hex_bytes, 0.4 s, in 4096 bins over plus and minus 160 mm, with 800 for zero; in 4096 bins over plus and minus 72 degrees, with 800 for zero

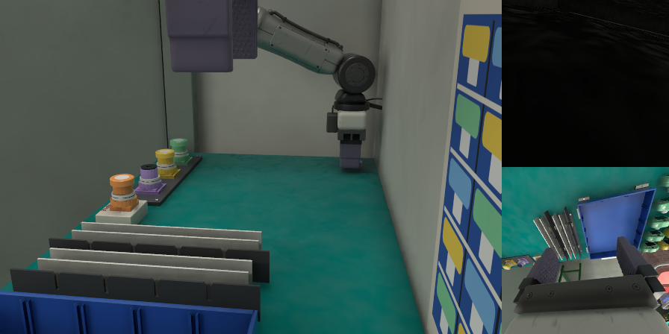R -23 22 375, 0 100 0, -16 0 -99, 94. L 197 281 986, 1 100 0, -15 0 -99, 35. Base. Camera 302, 0 29 96, 100 1 0

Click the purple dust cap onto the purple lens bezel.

8008008008008008000004CC9BE71F800800800BB5800800800
